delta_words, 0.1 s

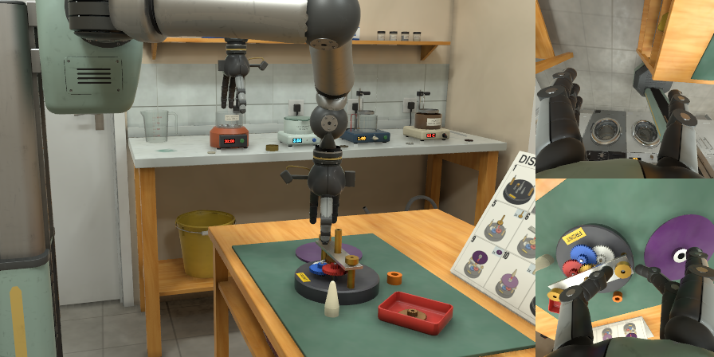R 122 369 1134, -1 100 -1, 6 1 100, 31, tips 0 -26 145, 23 88 140, 0 23 146, -23 91 138. L -91 155 1671, 0 100 0, 28 0 -96, 126, tips 0 76 145, 23 -74 147, 0 -74 147, -23 -74 147. Base. Camera 1320, 0 22 98, 100 -1 0

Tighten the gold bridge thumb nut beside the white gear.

R near 1 ccw 24 open 2t500500500i500510493m500501500r500511492 L right 0 tipaway 0 B500500500
